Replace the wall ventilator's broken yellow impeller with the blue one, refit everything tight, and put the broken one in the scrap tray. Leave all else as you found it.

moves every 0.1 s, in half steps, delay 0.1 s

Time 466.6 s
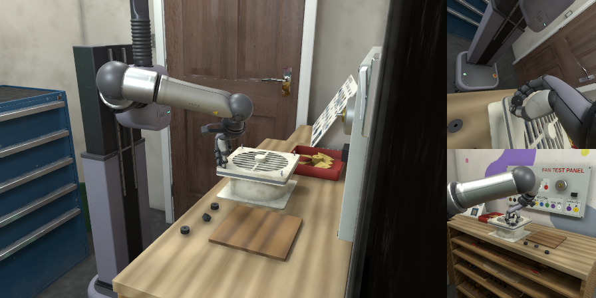C519 R494590481500600499492501600016t512525604i520553605m505553605r492534554e425531456

R499496504501624498500i499496499r500500498e394528487
R501498504501624498500r500500498
R501498502502622499500t503510497i499495498m499494498r500500498
R501496502502616499500t503512497m499493498r500500498
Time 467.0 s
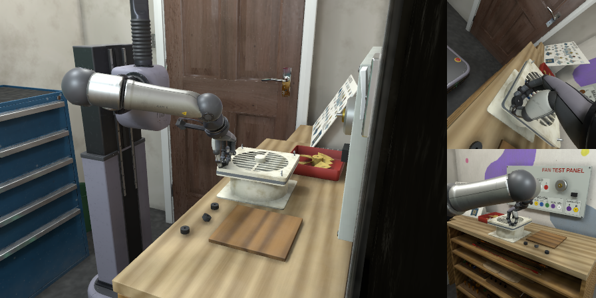C519 R494590481500600499564501577016t511525604i520553605m506554605r492534551e407535455

R501496502502610499500t503513497i499494498m499493497r500500498
R501496504500608500500r500500498e468516502
R501496504500606500500r500501498e492510500
R501496502500610500500
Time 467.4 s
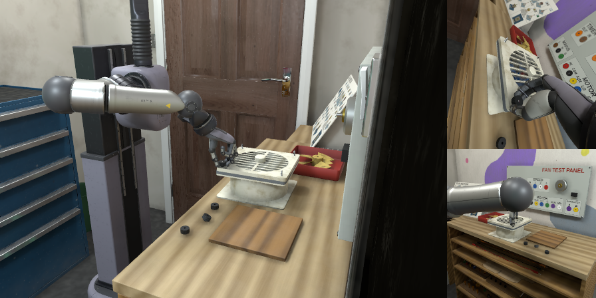C519 R494590481499600500598501520015t511526604i520553605m505554605r492534549e401538455

R502496501500614500500
R502496501498618499500
R502496501498622499500r499501499
R502498501499624498500
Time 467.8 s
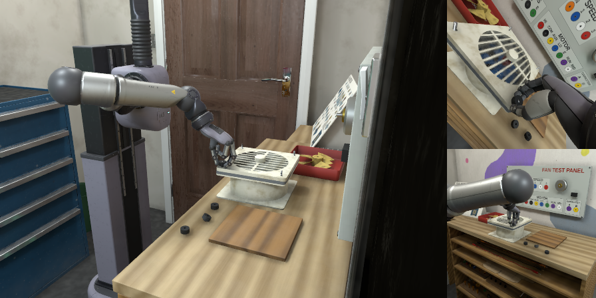C519 R494590482498600501588502452015t512526604i520553605m505554605r492535548e412526457

R502498501499626498500
R502496501499626498500t502511496m500494498r500501500
R502496501498626499500t502508498i499495499m500496499e613464550
R499496502498626499500i499496499
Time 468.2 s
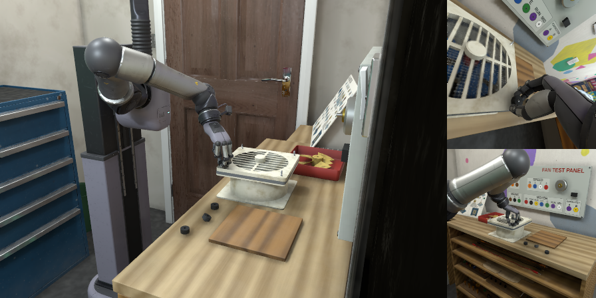C519 R494590481500600501529501404015t512526604i520553605m505553605r491536547e433515465

R499498502498624499500
R499496504498594499500e557502526
R499496504500552500500
R499498504500518500500
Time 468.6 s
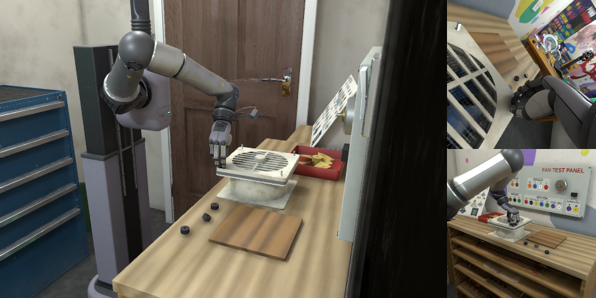C519 R494590481500600500462500407015t510525604i520553605m505554605r491536547e444514470

Rt505510497m500494497
Rt505511496i499495498
Rt505511497
R499496502t502505499i500498499m500497499
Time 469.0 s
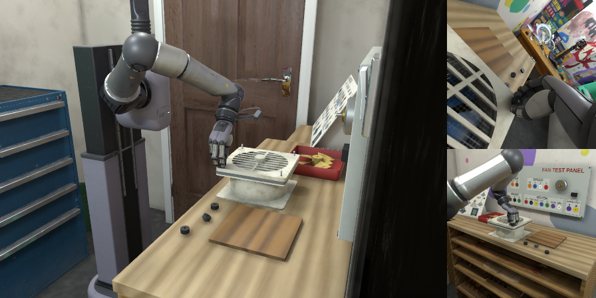C519 R494590482500600500459500409015t511526604i520553605m505553605r491536547e445514470

R499496502500502500500t500499500i500501500m500500501
R499492502t500498500i500502500m500502500
R499488502500500500500t500497500i500503500m500503500
R499480502t500496500i500504500m500504500
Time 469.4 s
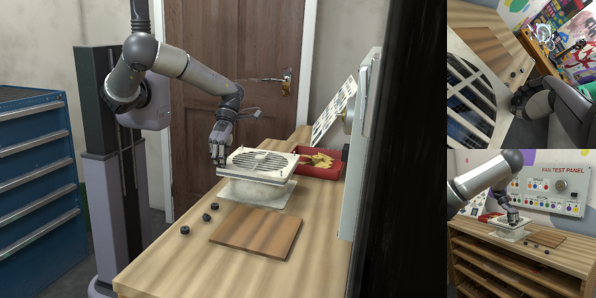C519 R494590481500600500458500409019t510523604i520554605m505555605r491536547e445514471

R499474502500498500500t501494500i500506500m500507500r500499503
R498474491499472496500i500506500m500505500r500498505
R494480476498436491500t502496500r500498506e429502466
R490488462499408487500r500499505e391520445
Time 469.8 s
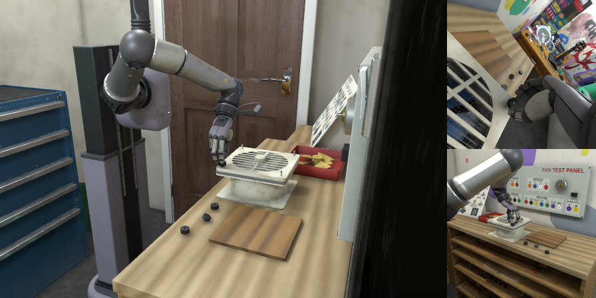C519 R494586480501600500468500405030t511518604i520560605m505561605r491535551e439512468

R487492457500396485500t501499500e362546435
R488496455502392486500r500500502e344580436
R490498456504392487500
R491498456506392487500
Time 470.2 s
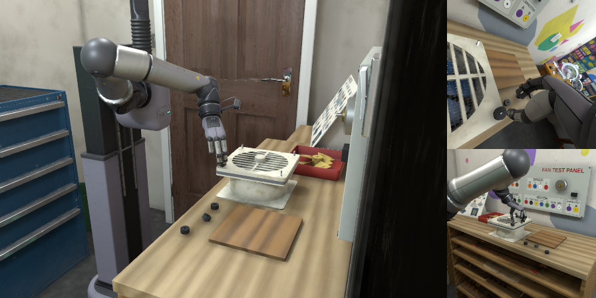C519 R492585472509600505530502405032t512517604i520562605m505561605r491534555e412525457

R491500456508392488500
R492500454509390490500e399664503
R493502450511390491500e439614512
R493504450512390493500
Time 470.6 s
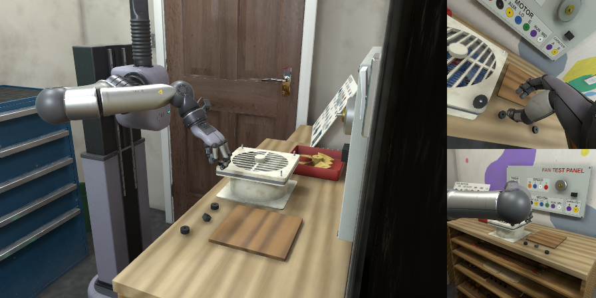C519 R490584464508598517583503445032t512517604i520562605m505561605r491534555e393552456

R494508453512392495500
R497510460514392496500
R499518466515392498500
R500524471514392502500
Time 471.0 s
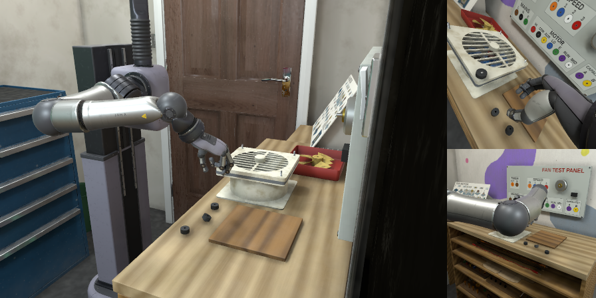C519 R489587456495596528600503509032t512517604i520562605m505561605r491534555e398545455

R504530478513392504500
R507536483513390504500
R508540488513390506500
R505542489512390510500
